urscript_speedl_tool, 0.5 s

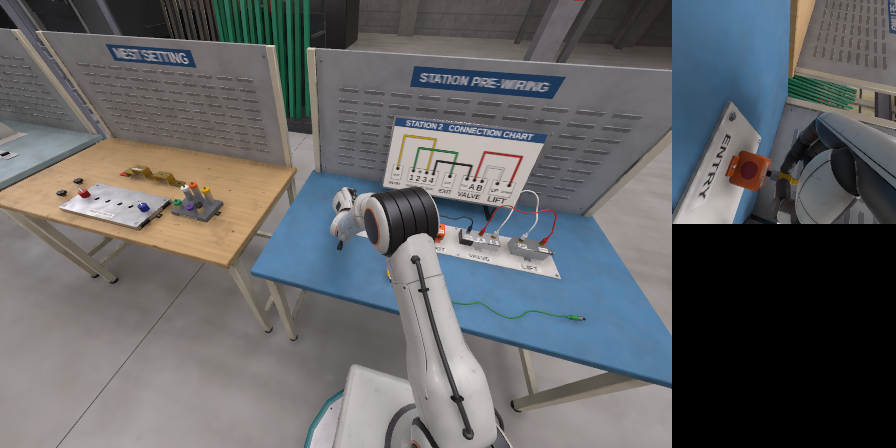R 101 707 795, 65 44 62, -67 -6 74, 0, tips 24 51 154, 26 78 156, 9 64 89, -14 62 79, -31 59 72. Base. Camera 779, 0 72 69, 100 0 0

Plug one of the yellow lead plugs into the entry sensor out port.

speedl(in_tool([0.023, -0.008, 0.008, 0.00, 0.00, 0.01]), a=5)
rq_move(255)
set_thumb([0.000, 0.000, 0.000])
set_index([0.000, 0.000, 0.000])
set_middle([0.000, 0.000, 0.000])
set_ring([0.000, 0.000, 0.000])
set_little([0.000, 0.000, 0.000])
set_base([0.000, 0.000, 0.000])
